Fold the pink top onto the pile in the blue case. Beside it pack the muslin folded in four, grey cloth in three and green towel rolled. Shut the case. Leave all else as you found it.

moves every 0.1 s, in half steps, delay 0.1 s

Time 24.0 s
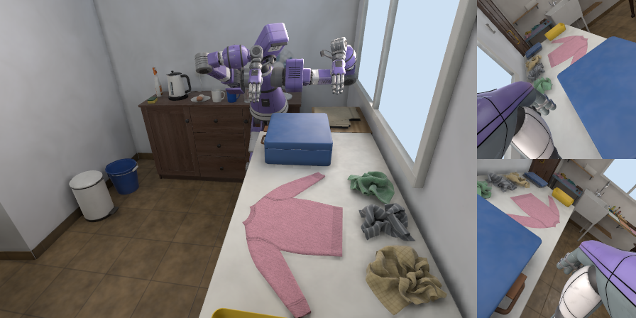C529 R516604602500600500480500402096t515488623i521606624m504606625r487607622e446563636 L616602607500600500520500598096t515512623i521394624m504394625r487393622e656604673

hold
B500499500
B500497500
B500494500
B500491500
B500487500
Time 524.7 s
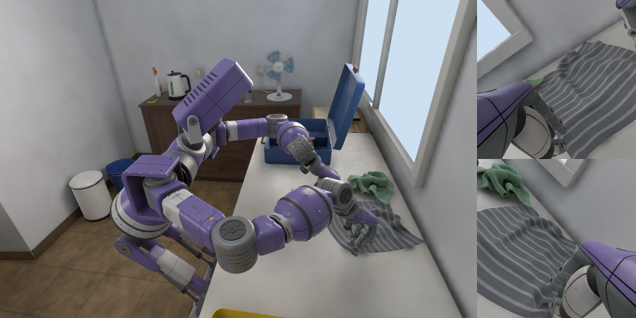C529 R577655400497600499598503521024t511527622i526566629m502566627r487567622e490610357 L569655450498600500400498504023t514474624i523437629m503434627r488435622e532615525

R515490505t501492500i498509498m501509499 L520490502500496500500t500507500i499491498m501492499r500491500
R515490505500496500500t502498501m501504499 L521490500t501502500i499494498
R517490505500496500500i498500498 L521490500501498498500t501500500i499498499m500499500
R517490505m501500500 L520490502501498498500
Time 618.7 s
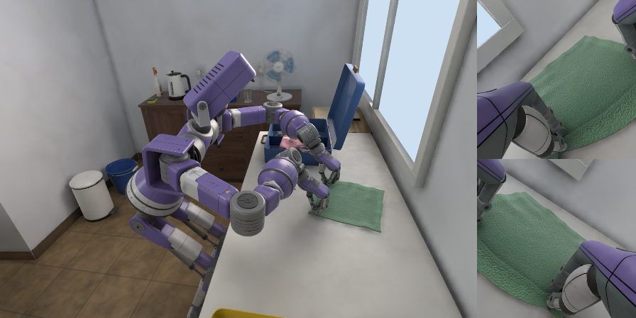C529 R559664447499600501593501463000t515539625i521553626m504550625r487547621e497619390 L580664484500600500416500555000t515464625i521449626m504449625r487453622e532615568

hold
Rm500489494 Lm501511494
hold
hold
Rt505540479i498476488m503490495
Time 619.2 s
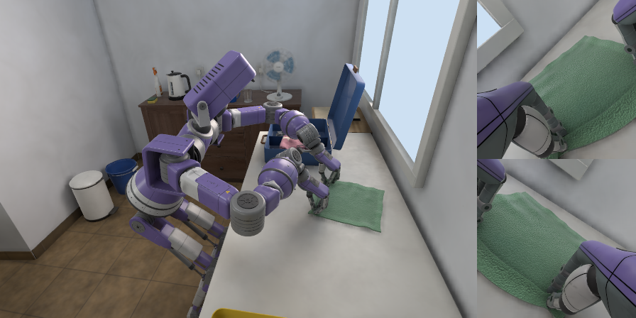C529 R559664447499600501593501463000t515539625i521553626m502549625r487547621e497619390 L579664484500600500416500555000t515464625i521449626m502450625r487453622e532615568

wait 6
R503498499 L501500503500502500500
R503488497498500499500 L501488503
R503476497497502497500 L504476501499502497500
R503466499 L503466499
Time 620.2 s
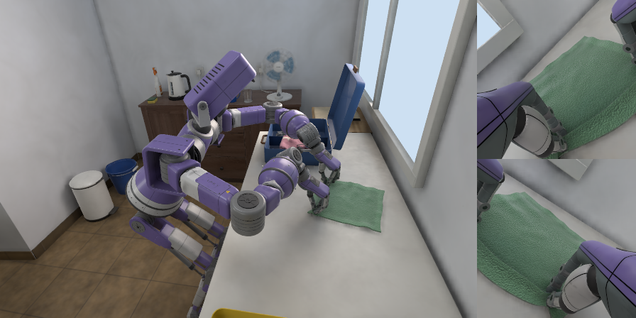C529 R559664447499600500593501463000t515540625i522553626m502549625r487547621e497618390 L580664485500600500417500556000t515464625i521449626m502450625r487453622e531615569

R503462499499500497500 L501462498499500497500
R503462497497500497500 L501464498499502497500
R501470496 L502470501499502497500
R503476499499500497500 L502476501
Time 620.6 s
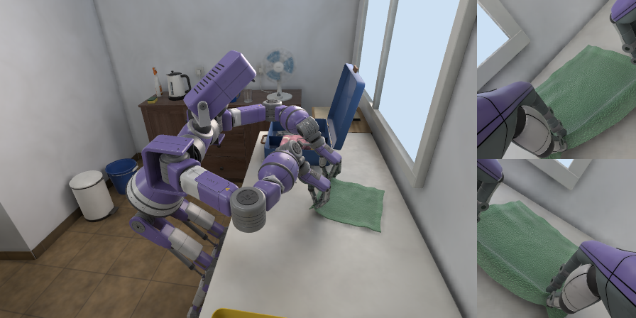C529 R560655446502600498593498462000t515540625i522553626m502549625r487547621e497614391 L580655484502600499418502557000t515464625i521449626m502450625r487453622e531612569

R502488501 L500488500
R500496500
hold
hold
R499482496499498497500 L496482499499498497500
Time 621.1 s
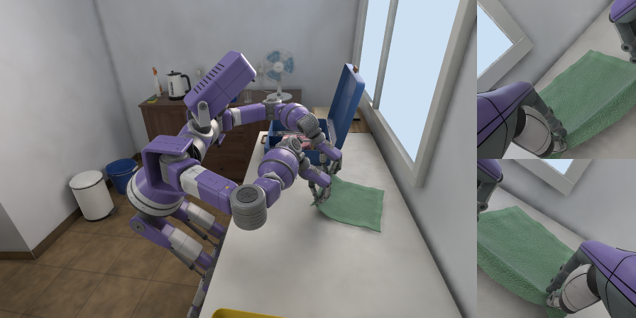C529 R560653446503600498593497462000t515540625i522553626m502549625r487547621e498614391 L580653484502600499418503557000t515464625i521449626m502450625r487453622e531611569

R498462493497494495500e491476489 L494462498497494495500
R494442492498492493500e489466488 L488442498496490492500
R495436490498490493500e486466485 L484436497496490492500
R495432490496490492500 L480434498498490493500
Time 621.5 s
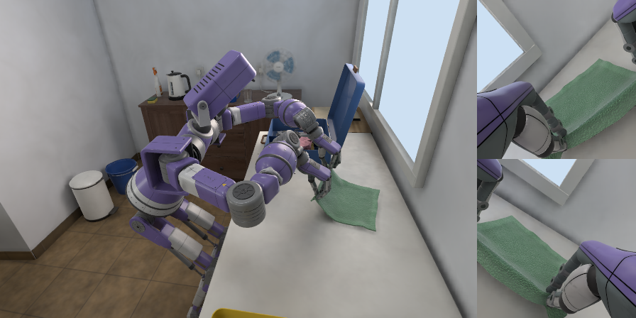C529 R559643444507600497594492467000t516540625i522553626m502549625r487547621e495608388 L578643484507600496415508552000t515464625i521449626m502450625r487453622e531607570

R495430490496488492500 L478432497499488491500e498462499
R493432489496488492500 L475432499497488491500
R493434489498490493500 L473434500496488492500
R488436492497490495500 L471434499497490495500
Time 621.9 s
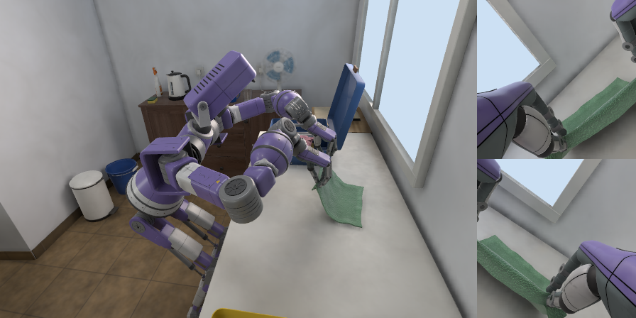C529 R558628442513599495596486475000t516540625i522553626m502549625r487547621e493602386 L573629483514599495411514544000t515464625i521449626m501450625r487453622e530600570

R483438493499492497500 L469436499499492497500
R479436493499492497500 L466438500501492498500
R476440497501492498500e482468490 L462442501501492498500e494458492
R470444497499490497500 L458444501501490498500
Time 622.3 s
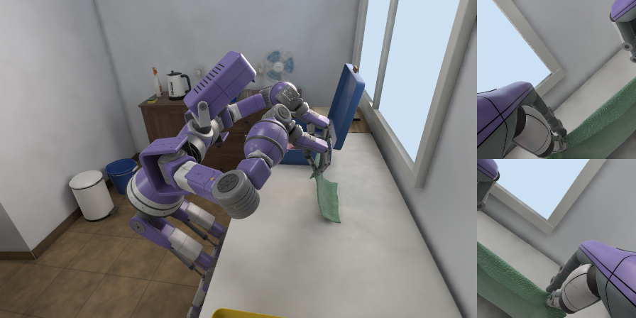C529 R554616441515599495597484481000t516540625i522553626m502549625r487547621e490597384 L566616483516599495409517539000t514464625i521449626m501450625r487453622e530593568

R463446497499490497500 L452446500500490500500
R459456498499492502500 L448456500499492502500
R455462496501492504500 L445462502501492503500
R458472500502494507500 L449474501503494505500
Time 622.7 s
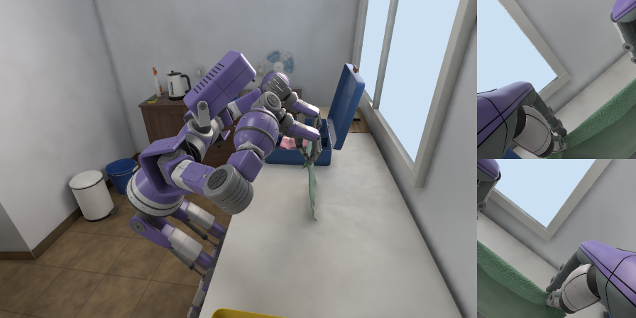C529 R546606441515599496598484488000t516540625i522553626m502549625r487547621e485592382 L556606483516599496407516533000t514464625i521449626m501450625r487453622e529585566

R465484498502496507500 L460484500502496507500
R481494500 L479494500t506459479
R494498500 L494498500
R500500500499500502500
